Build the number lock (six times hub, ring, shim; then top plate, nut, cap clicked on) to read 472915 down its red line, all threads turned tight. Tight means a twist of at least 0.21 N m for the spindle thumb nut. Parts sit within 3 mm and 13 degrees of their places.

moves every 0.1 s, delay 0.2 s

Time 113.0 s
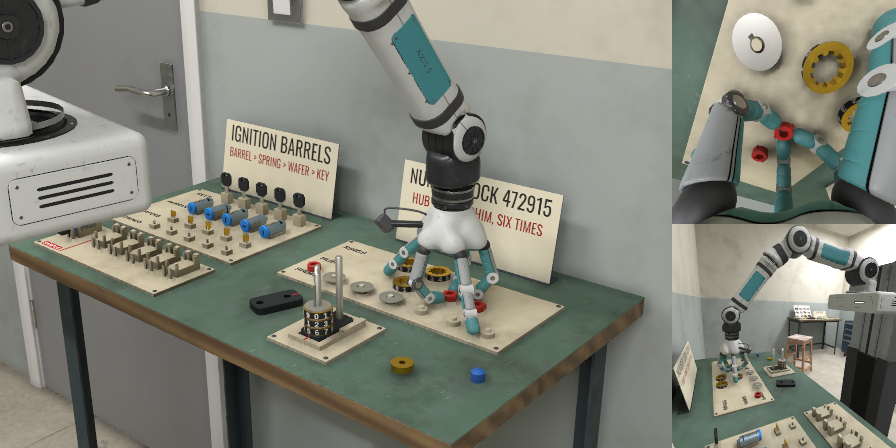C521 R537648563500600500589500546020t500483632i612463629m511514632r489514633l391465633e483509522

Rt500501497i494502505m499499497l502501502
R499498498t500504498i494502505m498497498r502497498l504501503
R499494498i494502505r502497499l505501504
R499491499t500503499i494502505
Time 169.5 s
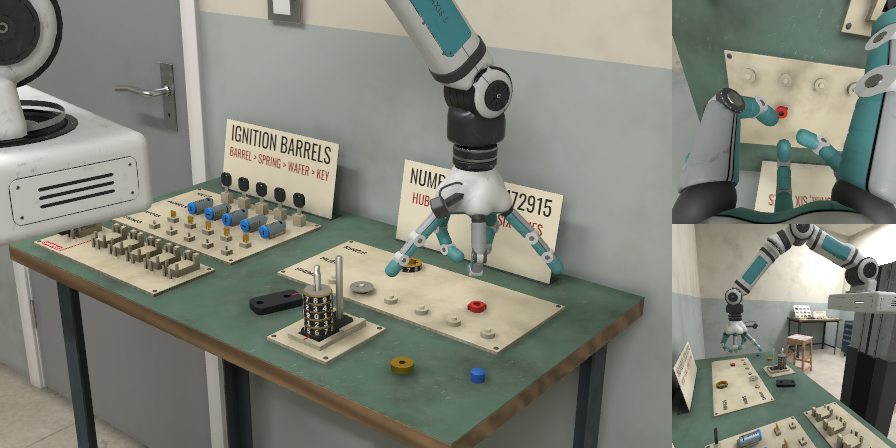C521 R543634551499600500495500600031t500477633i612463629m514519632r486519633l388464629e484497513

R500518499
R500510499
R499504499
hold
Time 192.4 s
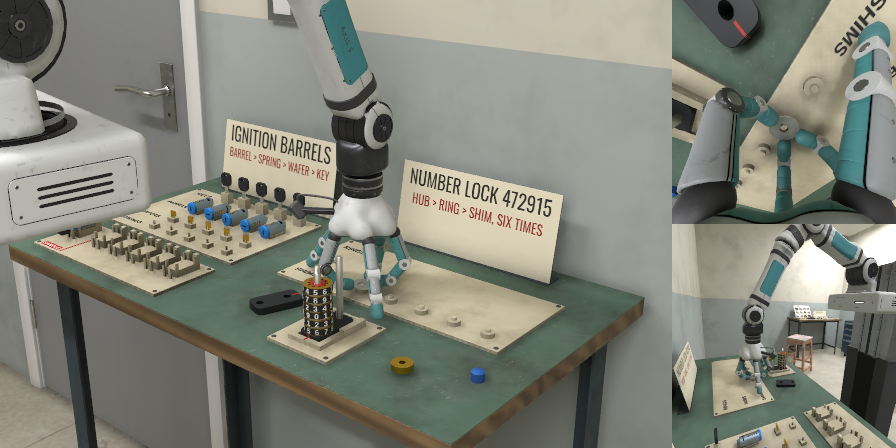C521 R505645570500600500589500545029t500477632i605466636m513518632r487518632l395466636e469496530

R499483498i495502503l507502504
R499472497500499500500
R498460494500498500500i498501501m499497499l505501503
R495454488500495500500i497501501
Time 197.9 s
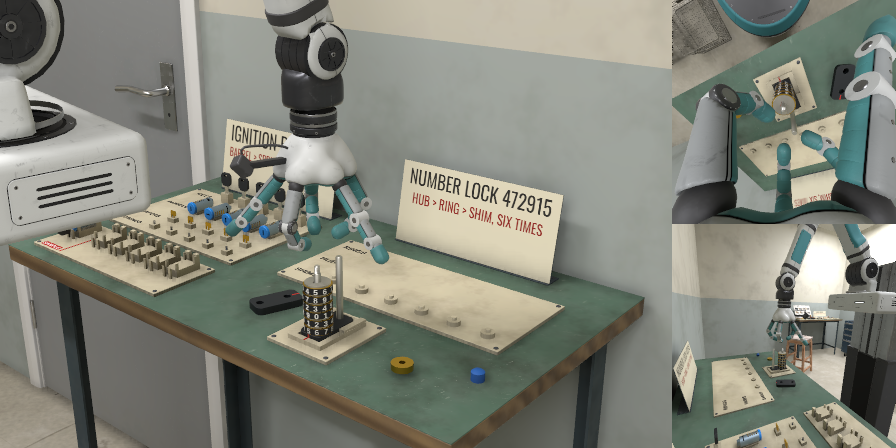C521 R489613534500600500549500587043t500471633i609465633m517524633r483524632l387463629e455459504

Rt500450512i480507512m531543512r469542512l523507515
Rt500458504i482506509m528538504r473538504l521507512
Rt500471498
Ri496501501m507510497r493510497
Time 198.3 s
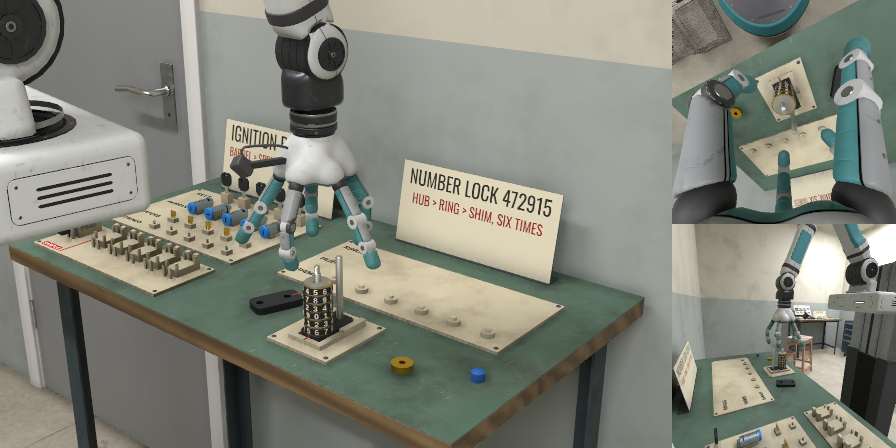C521 R489613534500600500549500587139t500423649i590471646m546563650r454563649l408470644e455459504

hold
hold
R498499501500497500500t500507500i496501500m498498500r501498500l504501500
R496499505500493500500t500511500i493502500m496495500r504495500l507502500
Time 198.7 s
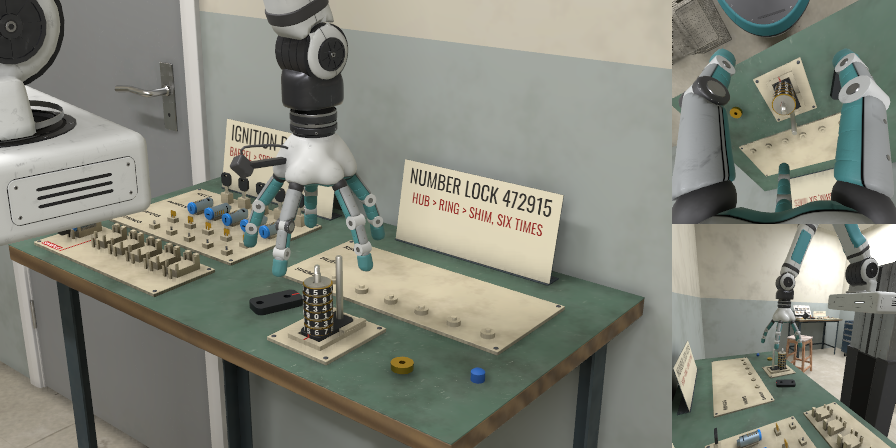C521 R489613534500600500549500587158t500410647i586472647m553573647r448572647l414472646e455459504

R494499507500490500500t500512500i490503500m494492500r506492500l510503500
R493499508500488500500t500509500i490503500m494491500r506491500l510503500
R492499508500488500500t500506500i490503500m494492500r506491500l510503500
R492499509500488500500t500505500i490504500m494492500r506491500l510503500
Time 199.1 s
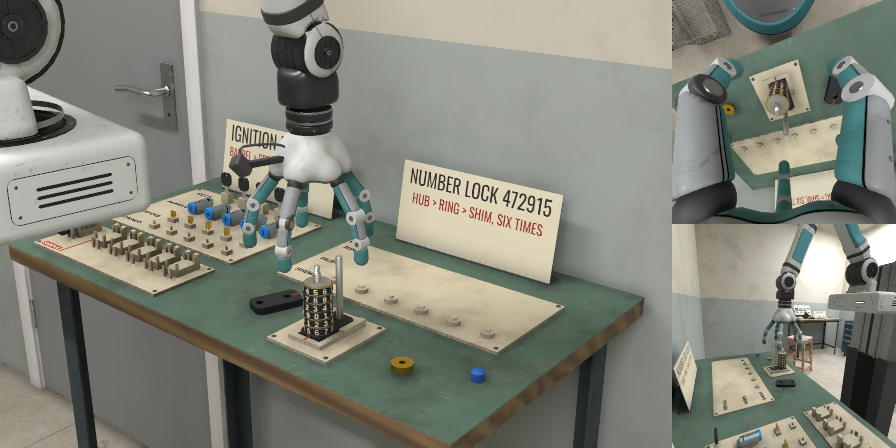C521 R487613537500600500539500592145t500421647i577475647m548566647r452566647l422475647e454459505

R493499509501487500500t500504500i490504500m494492500r507491500l511504500
R493499508501487500500t500505500i489504500m494492500r507491500l511504500
R493499508500488500500t500506500i489503500m494492500r507491500l511504500
R493499509500488500500t500507500i489503500m494492500r507491500l511504500
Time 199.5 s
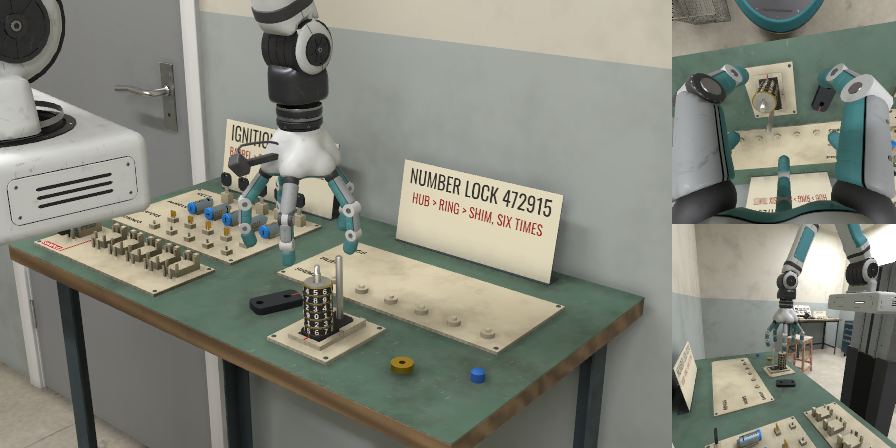C521 R484613541500600500520500598124t500428647i565479647m541556647r460555647l435479647e452459507

R492500509500488500500t500508500i489503500m494491500r507491500l511504500
R492500508500488500500t500508500i496502500m494491500r503496500l505501500
R493501508500488500500t500509500i495502500m498497500r503496500l505501500
R493502508500488501500t500509500m497496500r502497500l503501500
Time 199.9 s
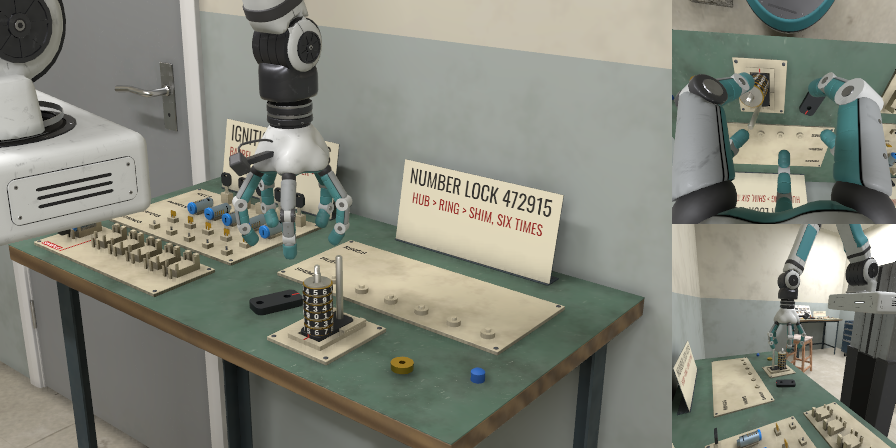C521 R481613546501600500502500600102t500436647i553483647m534547647r468545647l447483647e450460510

R493504508500488501500t500508500
R493505509501488500500t500501499i493502499m495493499r504494499l507502499
R493507509501488500500t500501500i499500500m499499500r500499500l501500500
R493509508500488500500t500502500i499500500m499499500r500499500l501500500
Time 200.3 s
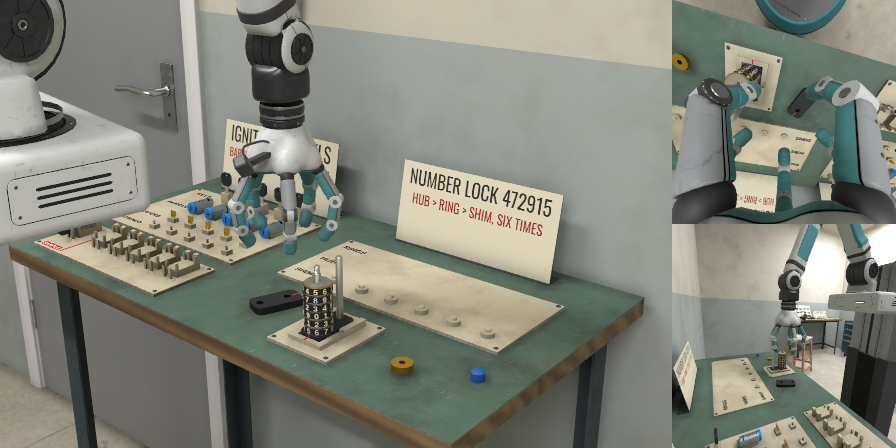C521 R478615550500600499483500599089t500446647i550484647m531542647r470542647l450484647e449461513

R493512507500489500500t500503500i502499500m501502500r498502500l498499500
R494514507501490500500
R494519506501490500500l499500500
R495523506500491500500
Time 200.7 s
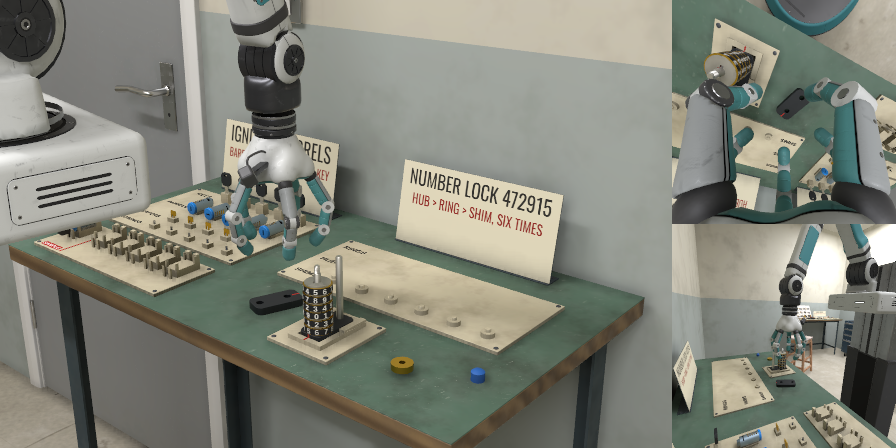C521 R475619554500600500466500594086t500448647i548484647m530541647r470541647l452484646e449464517

R496526505500493500500
R497526503500495500500
R498525501501497500500
R498523500
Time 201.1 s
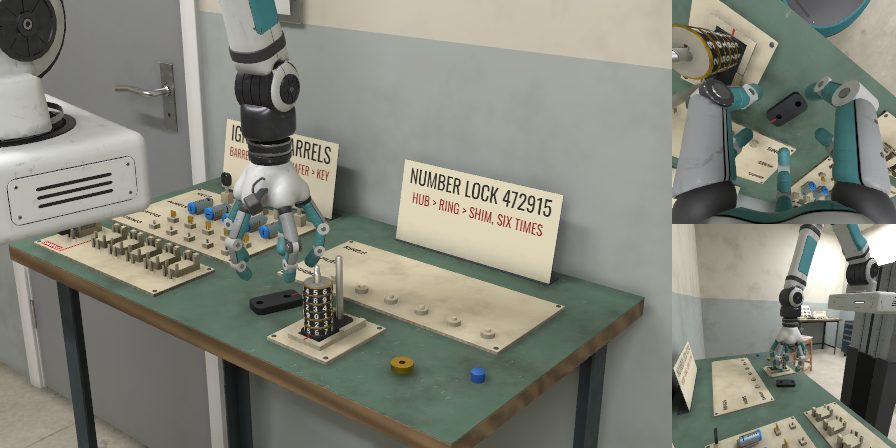C521 R473632557500600499454500589087t500448647i549484647m530541647r469542647l451484646e453474526

R499517499
R500510499500499499500
R500504499
R499501498500500500500
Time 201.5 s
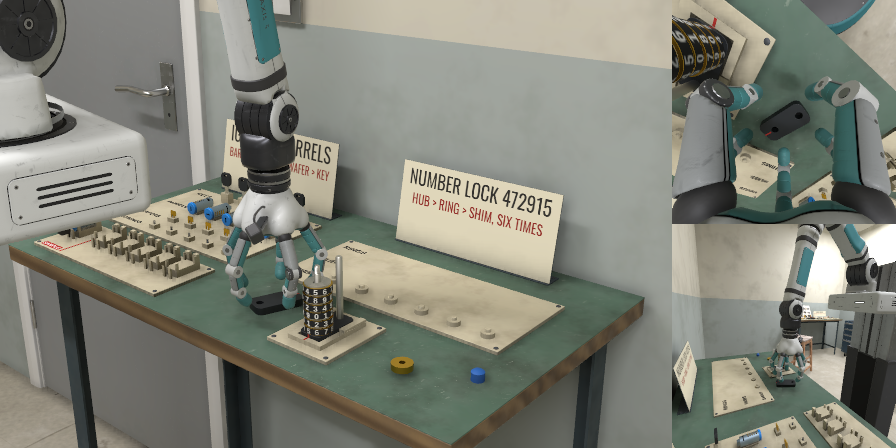C521 R473640558500600500453500588087t500448647i549484647m530541647r469542647l451484646e455480531

R500499498
hold
R500499499
hold
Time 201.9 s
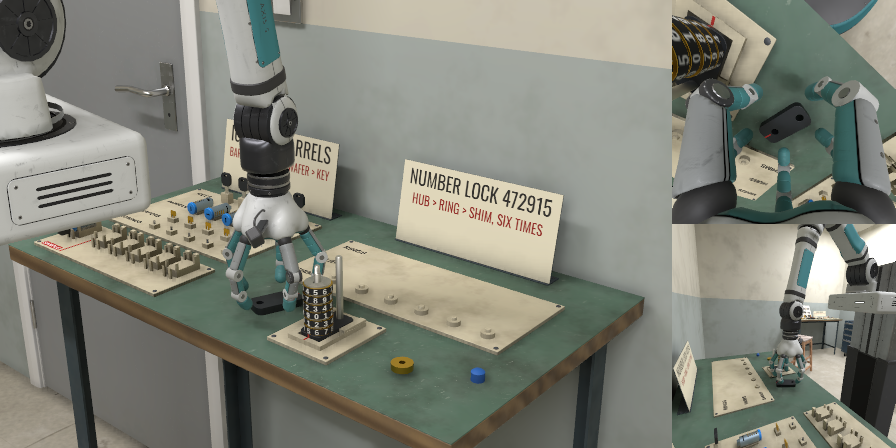C521 R473640558500600500453500588087t500448647i549484647m530541647r469542647l451484646e455480531

hold
R500500503
R500500507
R500502510
R500504510
R500507506
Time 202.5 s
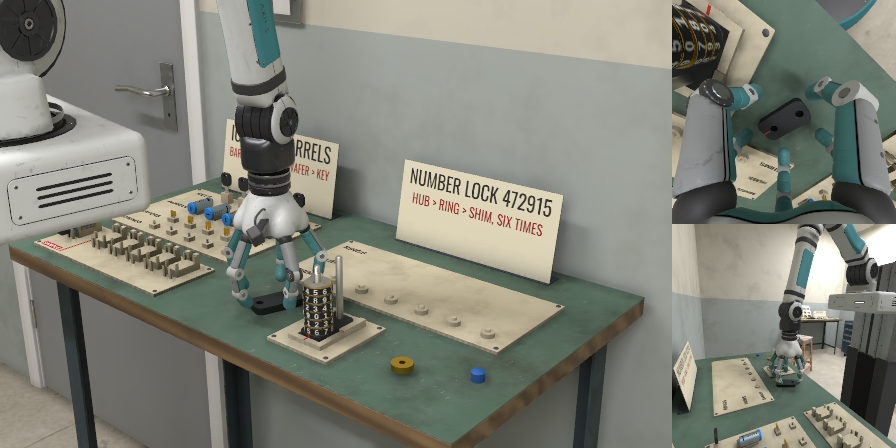C521 R473640560500600500453500588087t500448647i549484647m530541647r469542647l451484646e455481532

R500510501
R500509499
R500506499
hold
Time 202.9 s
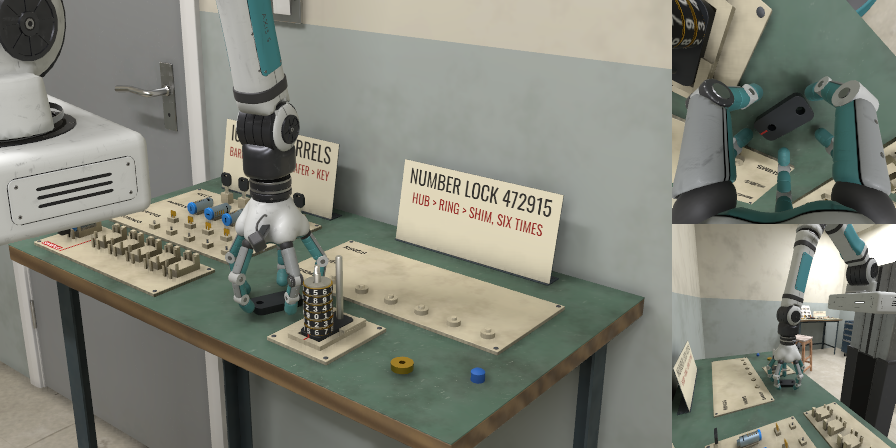C521 R473644563500600500453500588087t500448647i549484647m530541647r469542647l451484646e455485534

R500500499
hold
Rt500504500i497501500m498497500r502497500l503501500
Rt500507500i494502500m496494500r504495500l506502500
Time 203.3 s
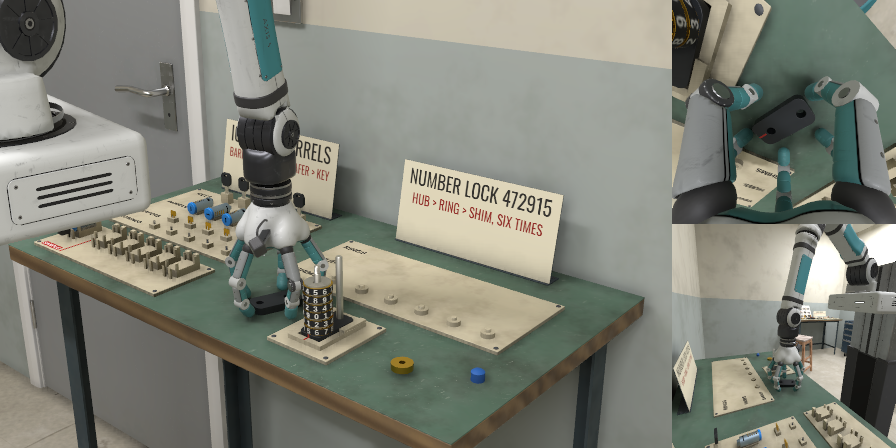C521 R473646563500600500452500588087t500448647i549484646m530541647r469542646l451484646e455486535

Rt500510500i490503500m494492500r506492500l509503500
Rt500511500i489504500m493490500r507491500l511504500
Rt500512500i501500500m493490500r507490500l501500500
Rt500512500i501500500m493491500r507490500l499499500
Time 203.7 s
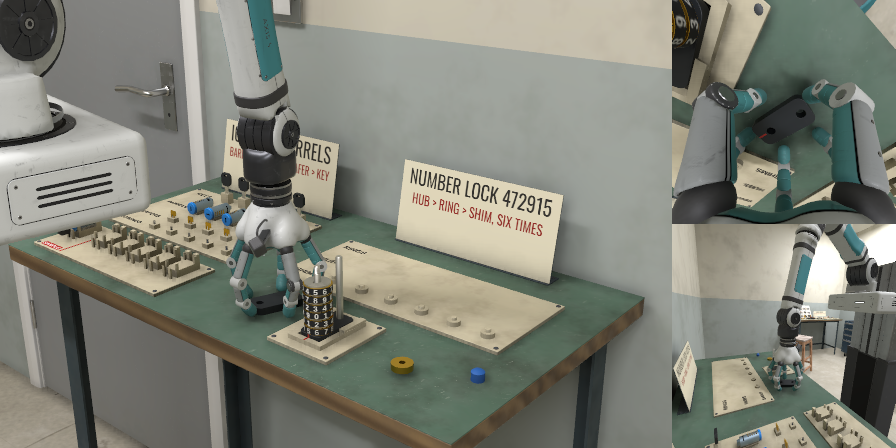C521 R473645563500600500453500588070t500458647i545486647m525535647r474535647l456486647e456486535

Rt500512500m493491500r507490500
Rt500511500m493490500r507490500
Rt500506500m494492500r504494500
Rt500502499i498500499m499499499r501499499l502500499
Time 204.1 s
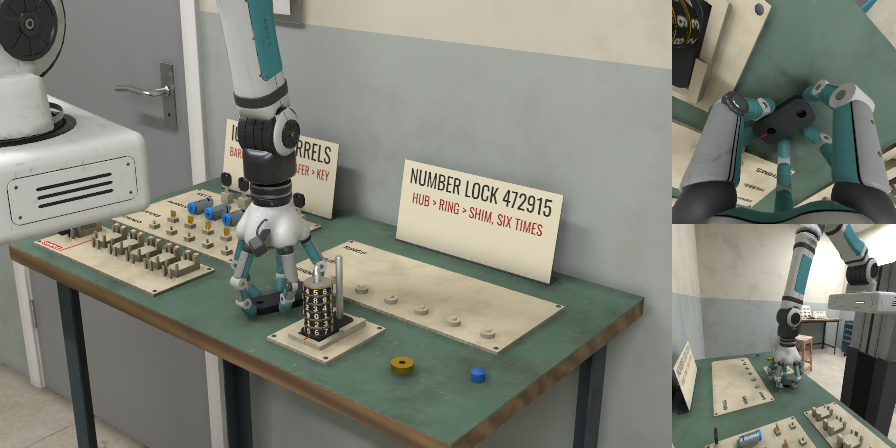C521 R473645563500600500453500588044t500471647i546486647m518525647r482524647l455486647e455486535

Rt500508496i490503498m495493496r505493496l510503498
Rt500514493i482505495m491487491r510486491l518506495
Rt500517492i477507493m487482489r513482489l522507493
hold
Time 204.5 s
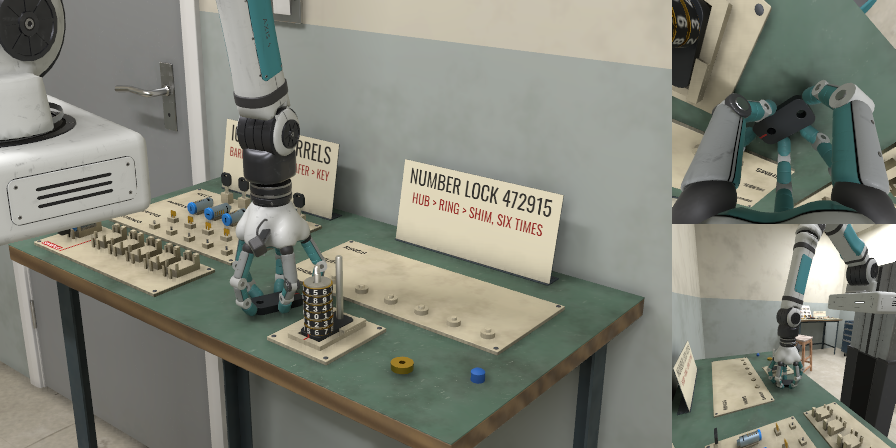C521 R473646563500600500452500588042t500472647i544486646m517524647r483524647l456486646e455486535

R500497499m490483491r510482491
R500494499m492483492r508483491
R500491499
R500490498
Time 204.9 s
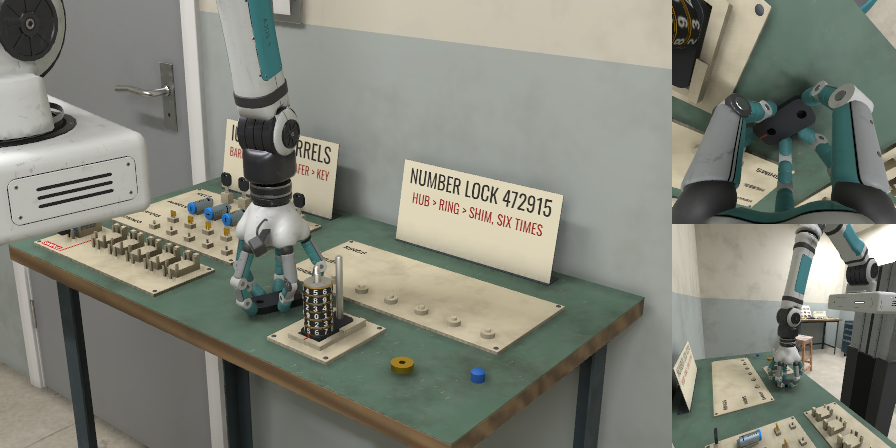C521 R473645563500600500453500588038t500473647i543487646m514523645r486523646l457486646e455486534

R499488498m494482491r507482491
R499485499
R500477499500501500500
R501466498500502500500
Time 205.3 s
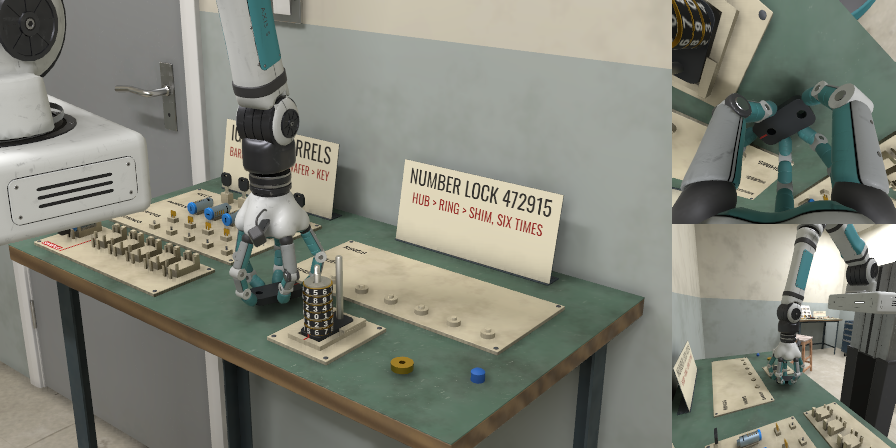C521 R473641563500600500453500588038t500473647i543486646m514523646r486523646l457486646e454483533

R501456497500504500500m494482491r506482491
R502451496500507500500
R503455494500511500500
R505465493500515501500m495482491r505481491
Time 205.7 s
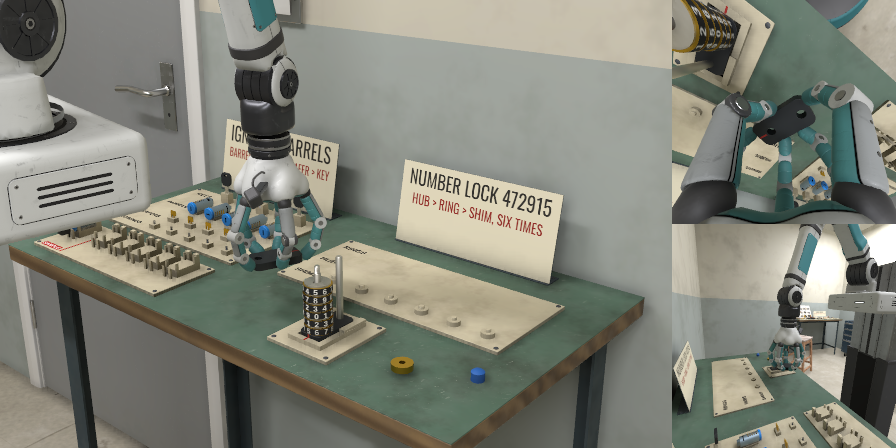C521 R473625562500600500457500590038t500472647i543486646m514523645r485523646l457486646e450472526

R506477493500517501500
R506488492500518500500
R505494492500518500500m496482492
R505497492500518500500
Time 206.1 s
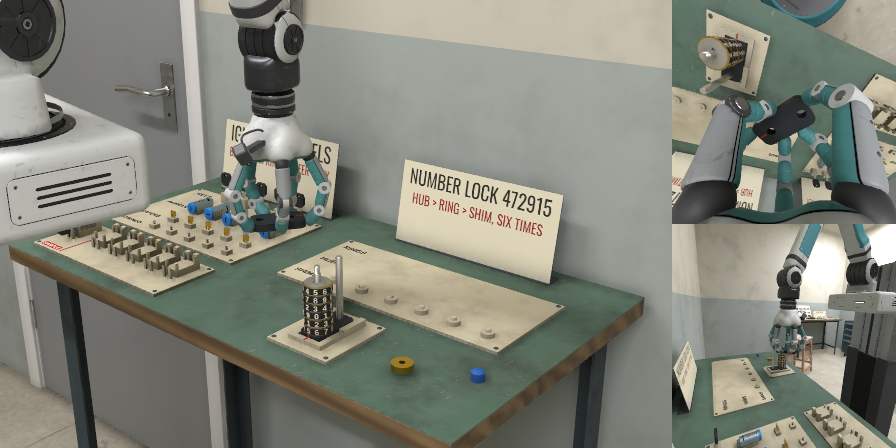C521 R475612560500600500478500598038t500472647i543486646m514523645r485522646l457486646e446462517

R505498492500518500500
R505499492500518500500m497481492r504481491l521506493
R505499492500518500500
R505499492500517500500
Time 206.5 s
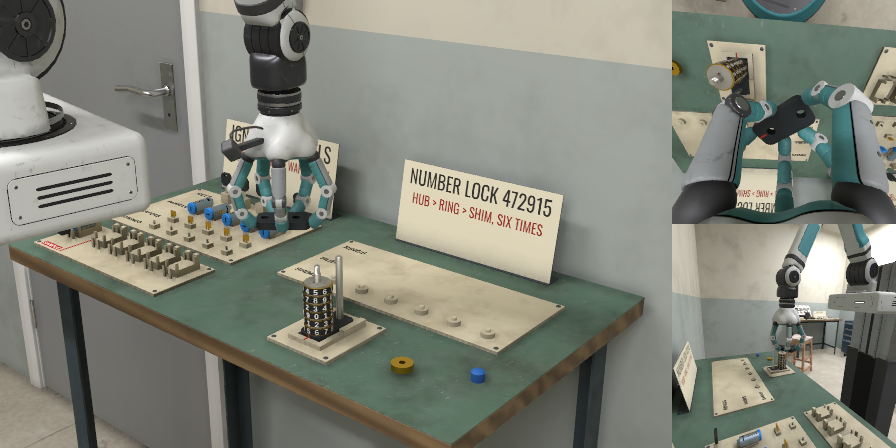C521 R478612556500600500509500600038t500472647i543486646m515522645r485522646l457486646e447461514

R506499492500517500500
R506498492500518500500t500517492m498481492r503481492
R505498492500518500500
R505499492500518500500
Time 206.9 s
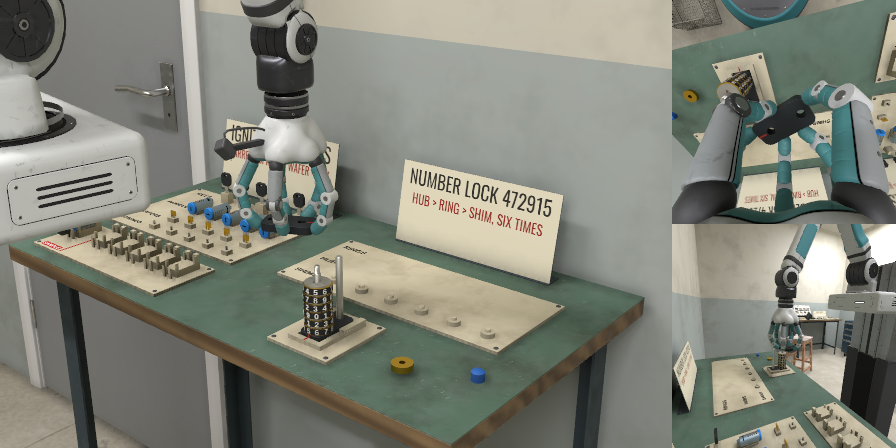C521 R480612554500600500532500595038t500472647i543486646m515522645r485522645l457486646e449461513

R505499492500518500500
R505499493500518500500
R506498493500517499500
R506498492500517499500m499481492r502481492l521507493
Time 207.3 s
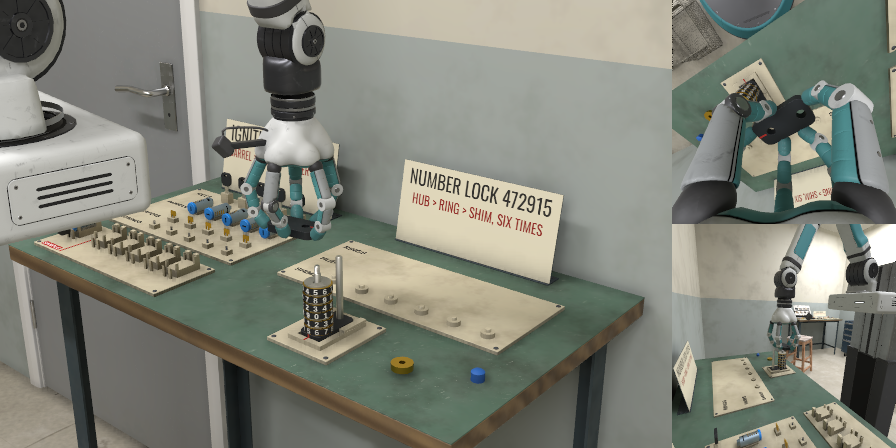C521 R482612551500600500557500582038t500472647i543486646m515522645r485522646l457486646e450461512

R505498492500518500500
R505499492500518500500
R505499492500518500500
R505499492500518500500
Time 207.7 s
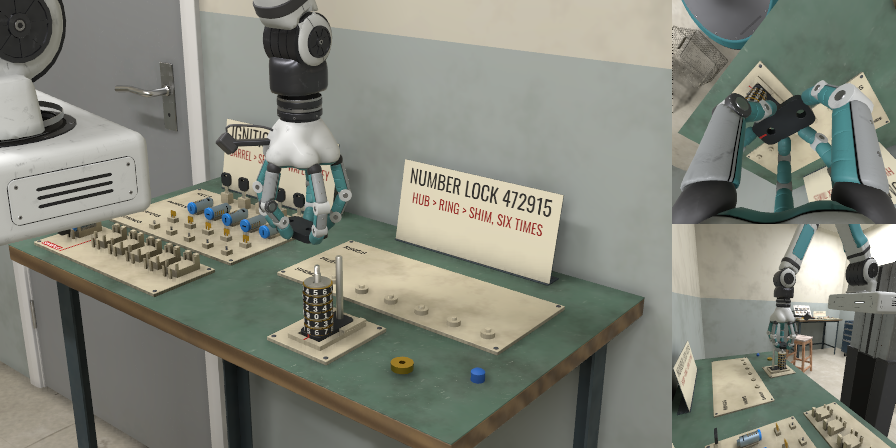C521 R485612548500600500577500564038t500472647i543486646m515522645r485522646l457486646e451460510

R505498492501518500500m500481493r501481492
R505498492501517500500
R505499491500517500500
R506499492500518500500
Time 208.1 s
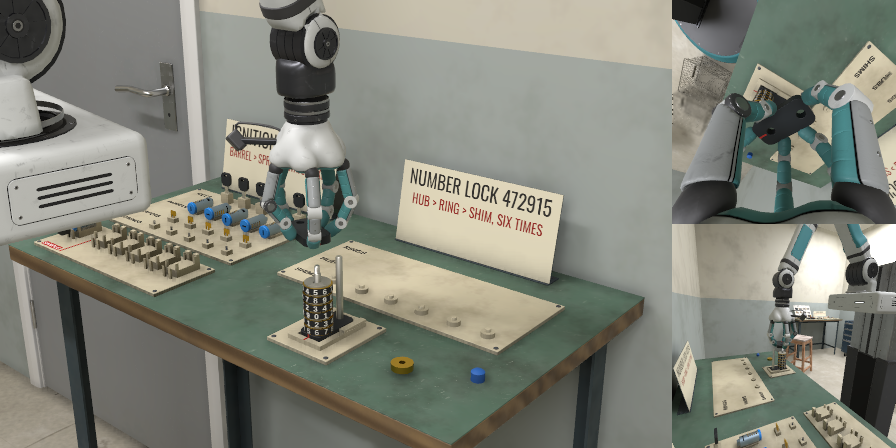C521 R487612545500600500592500540038t500472647i543486646m515522646r485522646l457486646e452460509

R505499492500518500500
R505499492500518500500
R505498492500518500500
R505498492500517500500
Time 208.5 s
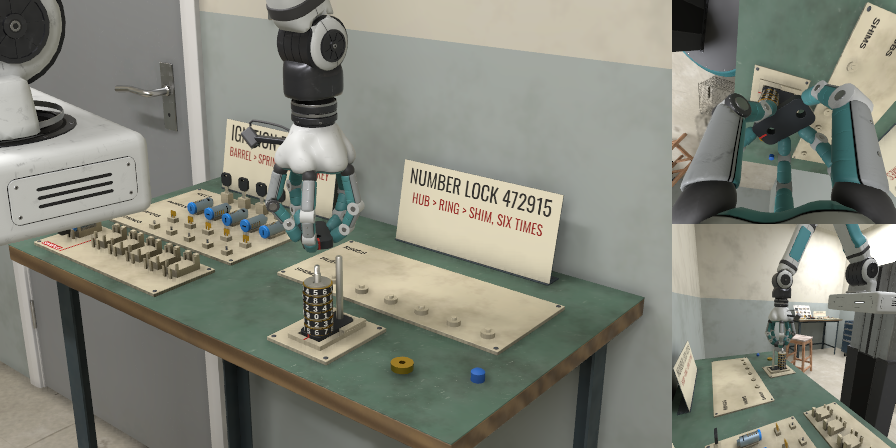C521 R489612542500600500599500514039t500472647i543486646m515522646r485522646l457486646e454460507

R505499492500517500500
R506499492500518500500
R506498492500518500500
R505498492500518500500
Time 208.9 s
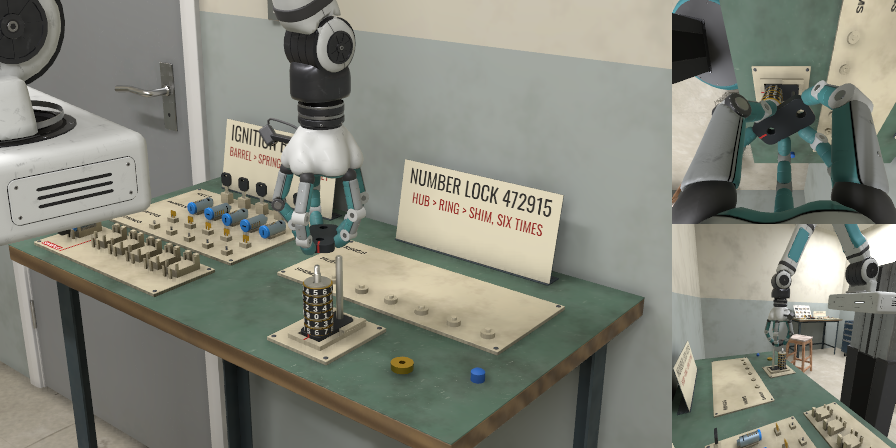C521 R492612539500600500599500484039t500472647i543486646m515522646r485522646l457486646e455460506

R505499492500518500500t500517491r500481493l522506493
R505499492500518500500
R505499492500517500500
R505498492500516500500
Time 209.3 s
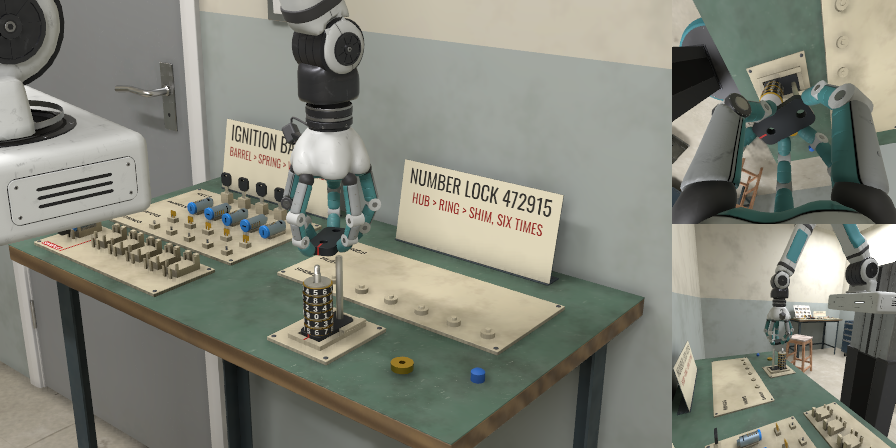C521 R495612536500600500590500457039t500472647i543486646m515522646r484522646l458486646e457460504

R505498493500515500500
R504499495500512499500
R502499496500509499500
R501499497500506500500
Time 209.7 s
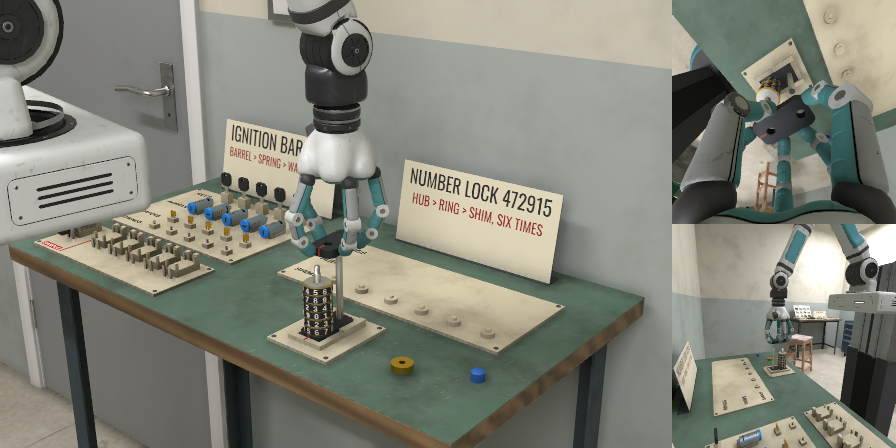C521 R497612534500600500579500438039t500472646i543486646m515522646r484522646l458485646e458460503

hold
R500498498500501500500
hold
hold
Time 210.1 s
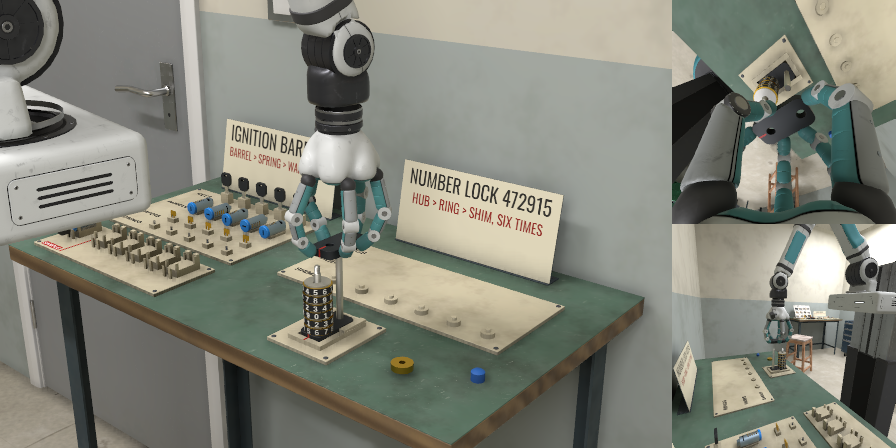C521 R497612533500600500575500434039t500472646i543486646m515522646r484522646l458485646e458460503

hold
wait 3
R496502502
R491504506
R489506507
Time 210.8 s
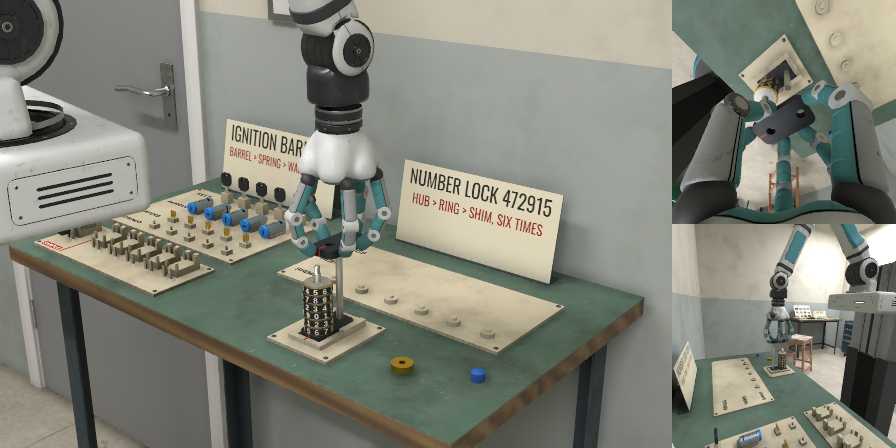C521 R497612534500600500575500434039t500472646i543486646m515522646r484522646l458485646e458460503

R490507507
R494507504501500500500i477506493m501482493r500482493
R498507501
R500507498
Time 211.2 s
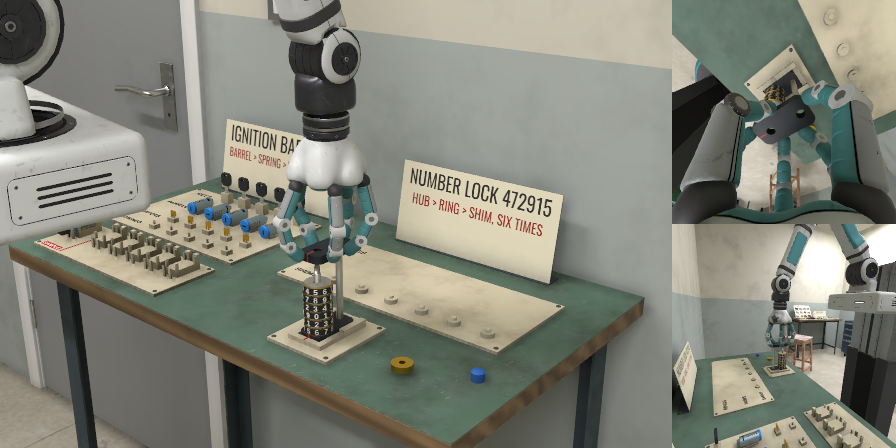C521 R493615537500600500575500434039t500472646i543486646m515522646r484522646l458485646e457462506

R500506498
R500505499
R499505499
R499505498
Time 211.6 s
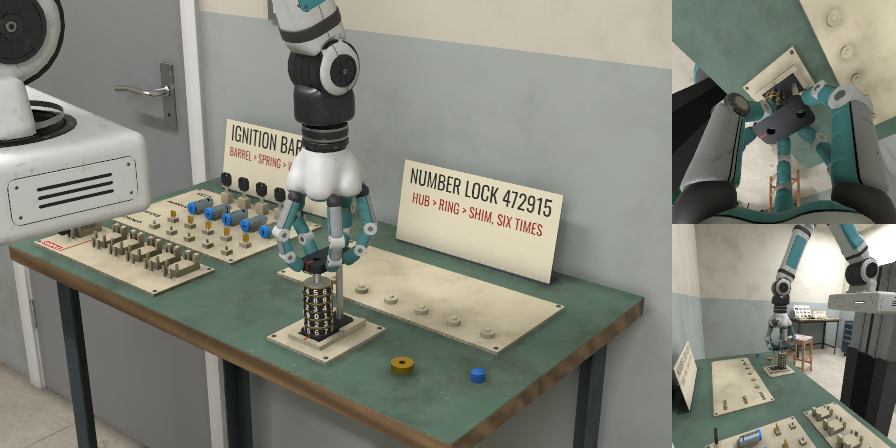C521 R493619537500600500575500434039t500472646i543486646m515522646r484522646l457485646e459464508

R500505498t500515494i480507494m489485491r512485491l520507494
R500505499t500514494m488485490r512485490
R499506499i482507494
R498506498t500504499i482507493m492489493r508489493l510505497
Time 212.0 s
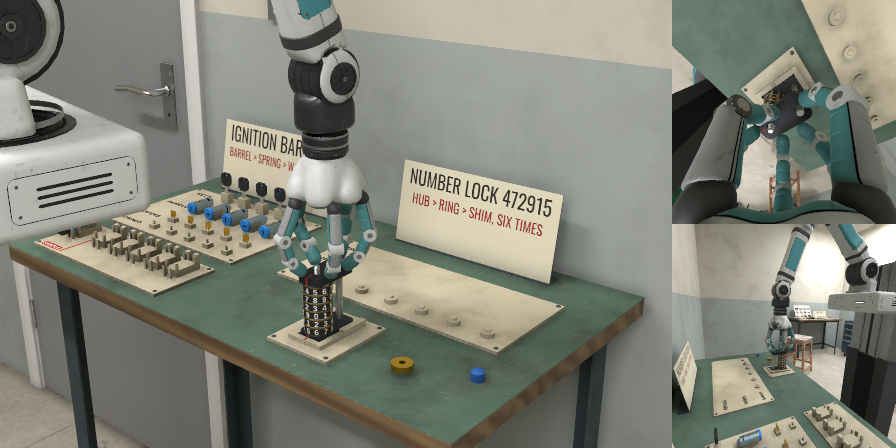C521 R493621537501600500575500434020t500486641i538487645m512516643r488516643l470489642e461466509

R498505498t500503500i481506493m497495498
Ri480505493m499498501r506486493l510503498
Rt500502500i479505493m499499501r506485493
Rt500502500r507485493l511503498
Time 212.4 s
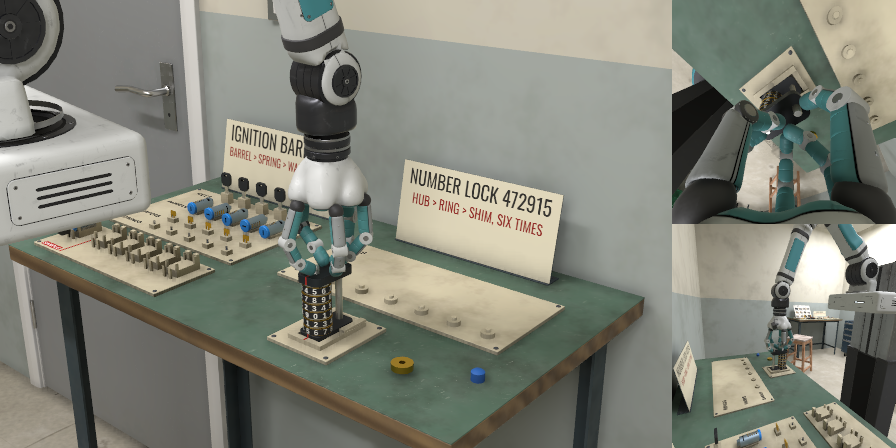C521 R493621537500600500575500434008t500490640i539489645m504505638r492518643l471491642e461466509

R500499499i478505493m498498500r507484492l511503497
Rt500503499m498498499l512503497
Rt500503499i477506492m498497499r507484491l513504496
Rt500504498m498497498r507484491l514504495
Rm497496498
R499501500t500501499i479505492m499499499r505486492l512503495
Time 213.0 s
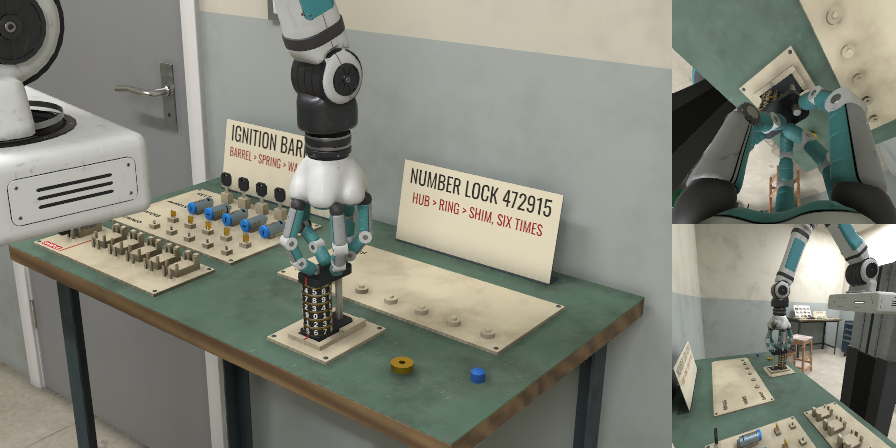C521 R494621537500600500575500434007t500491641i538489646m504506639r492517644l471491644e461466509

Rt500489503i487503496m507509504r497497498l504501499
R500500501t500475505i496500499m516522507r488510501l495498502
R500499501t500472505i500499500m519525507r485515502l492497503
R500499501t500480503m514519505l493496503
R500499500l493496503
R500499499l494496503
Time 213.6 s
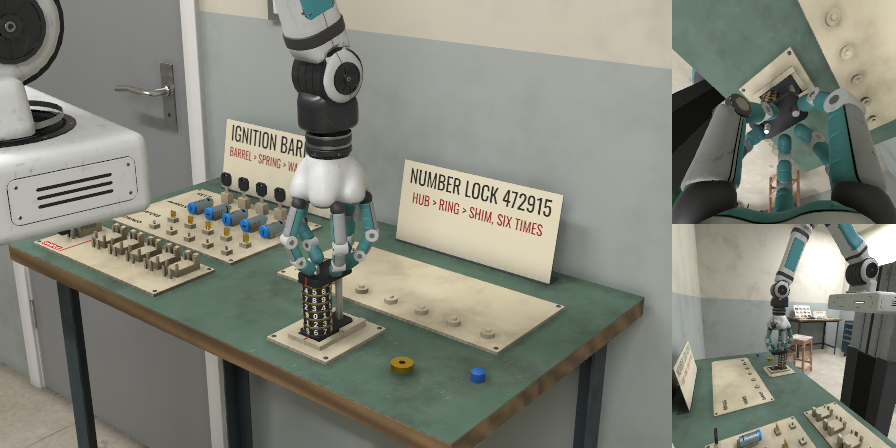C521 R494621537500600500575500434048t500467646i536489646m518525645r482526646l467491645e461466509

R500499499
R499499499l498498501
R499499499
R499497498l500500499
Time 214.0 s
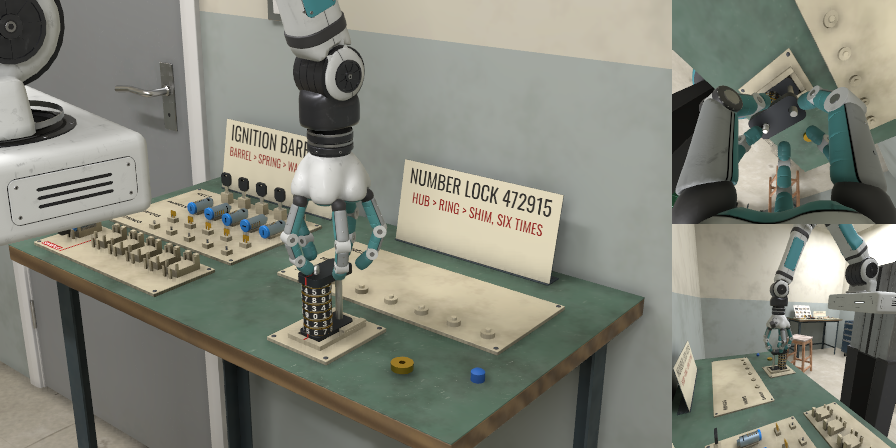C521 R494620538500600500575500434061t500461647i537488646m523531647r478532646l463489647e461466509

R500496498
R500493499
R500488499
R501484497500496500500t500503500i497500500m498497500r502497500l503501500
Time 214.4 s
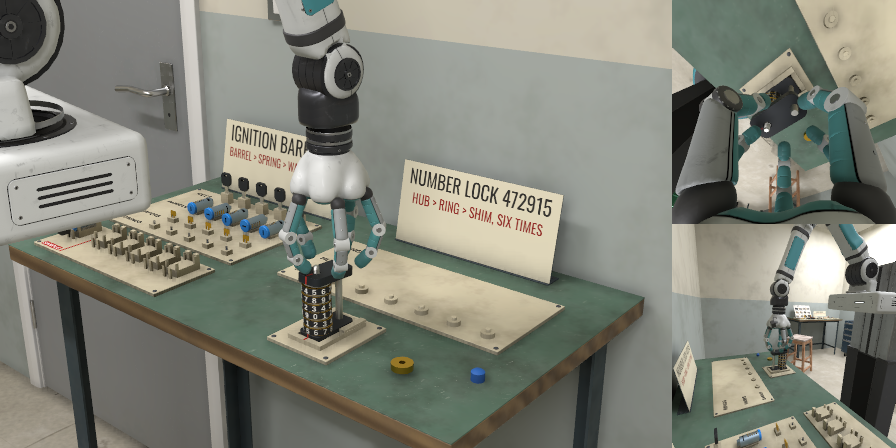C521 R494619538500600500575500434061t500461647i537488646m523531647r477532646l463488647e460465508

R503484495500489500500t500507500i494501500m496494500r504494500l507502500
R505487493500481500500t500510500i491503500m494492500r505492500l510503500
R506494491500473500500t500505500i491503500m497496500r503496500l509503500
R508498489500467500500t500505500i496502500m497496500r503496500l505502500
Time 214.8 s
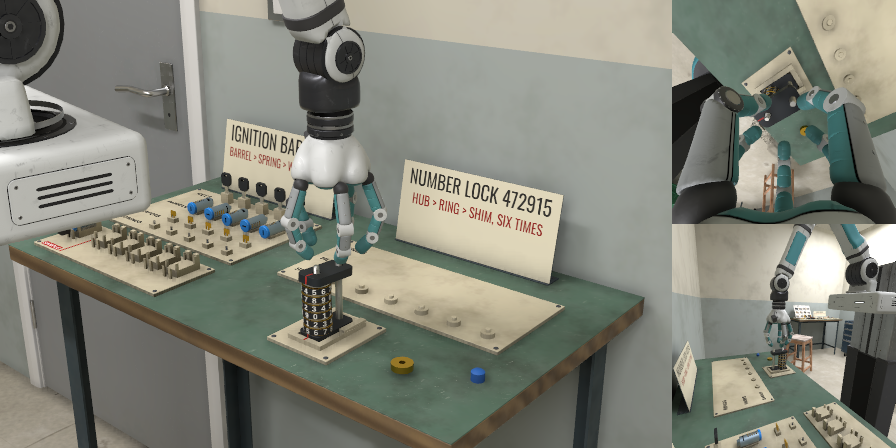C521 R495613537500600500582500443053t500466647i534489646m520528647r480529647l466489646e457461504

R509500488500462500500t500501500m499499500r501499500l501500500
R510500487500458500500t500505498i496501498m496494497r504495498l505502498
R510499486500457500500t500501500i499500500m499499500r501499500l501500500
R510499486500457500500t500502499i497501499m498497499r502497499l503501499
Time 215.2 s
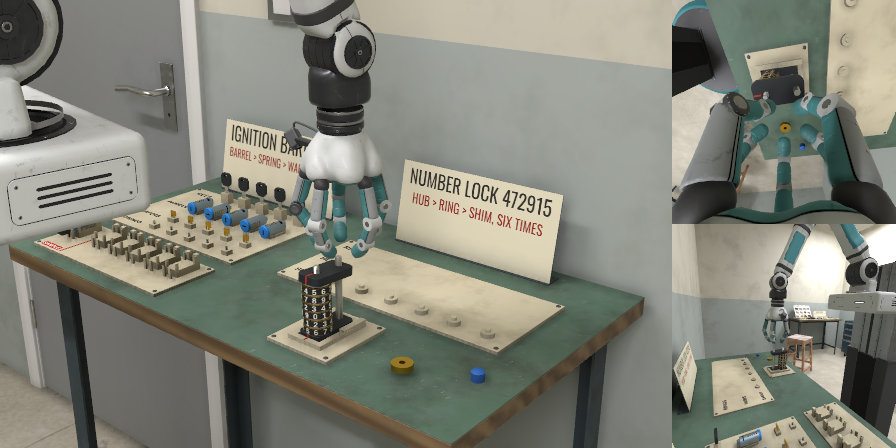C521 R498612533500600500599500484043t500471647i528491646m517524647r483524647l472491647e459461503

R510499487500457499500t500506497i491503496m494492496r505492496l509503496
R510500487500457499500t500500501i501500501m500501501r500500501l499500501
R510499487500457500500t500501500i499500500m499499500r501499500l501501500
R510499487500458500500t500504499i495502498m497496498r503495498l505502498
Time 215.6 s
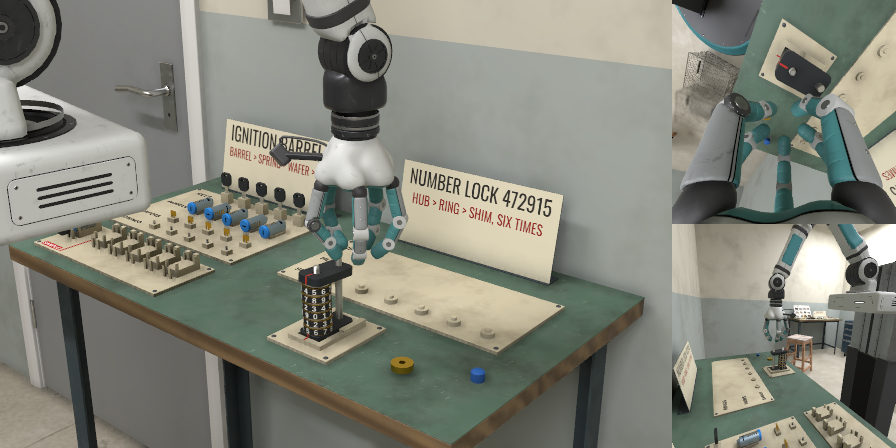C521 R503612527500600501584499554031t500476644i523493644m513518644r486519644l478493644e461461499

R511499487500458499500t500498501i502499501m502503501r498502501l497499501
R510499487500457499500i503499502
R510499487499457500500
R510500487499457500500
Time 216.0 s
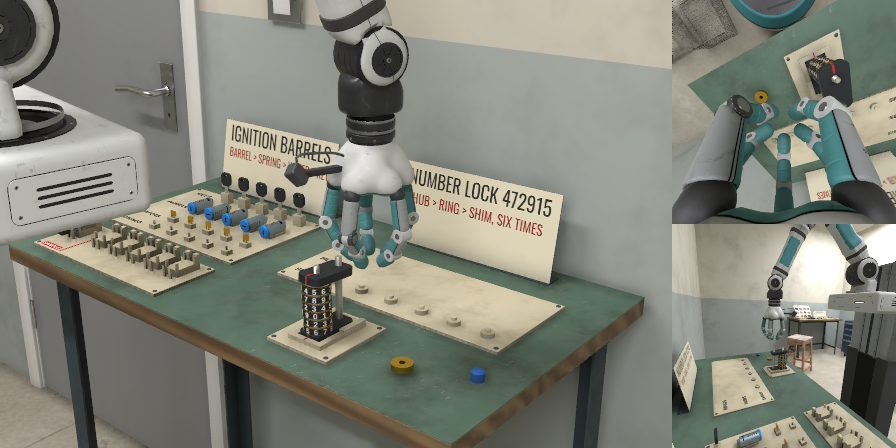C521 R508612522500600501535499594030t500476645i522493644m513518645r487518645l478493645e464461496

R510500487500457500500
R509501486500457500500
R509504486500457499500
R509514487500459499500
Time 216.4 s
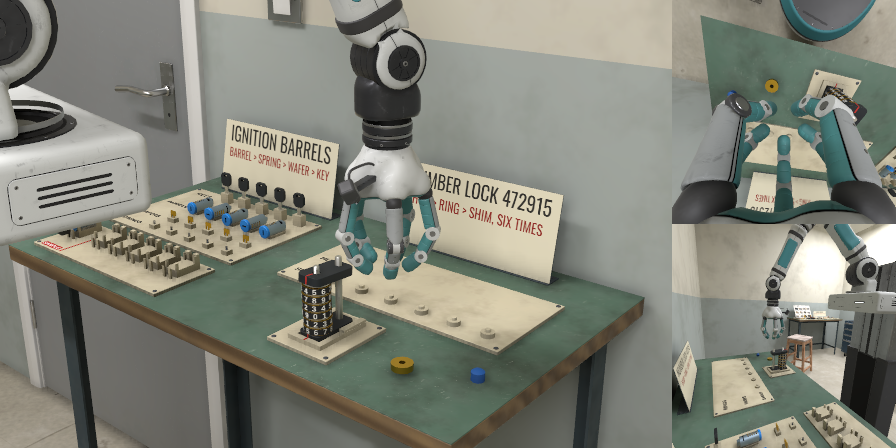C521 R512612517500600500479500598038t500473647i526492647m516522646r484522646l474492646e466462494

R509527489500462500500
R508537491500469500500
R505541493500479499500
R502539496500488499500
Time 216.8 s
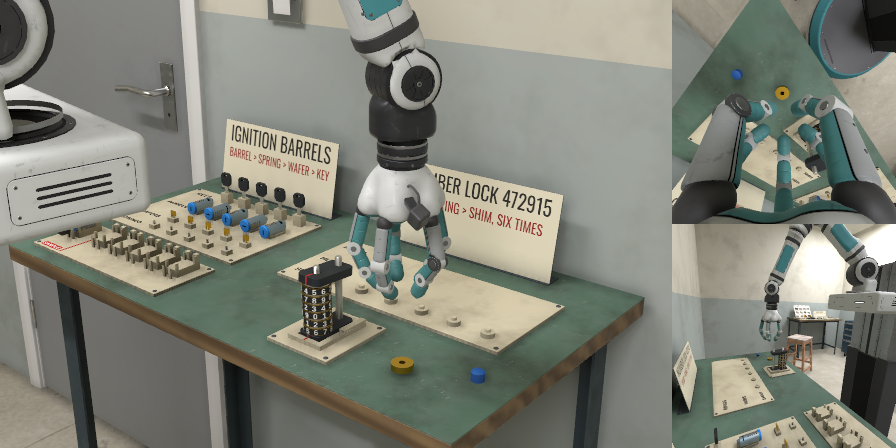C521 R517621512499600500423499563038t500473647i526492647m516522646r484522646l474492646e475470494

R500533498500494500500
R499524499
R499515499500499499500
R500508499
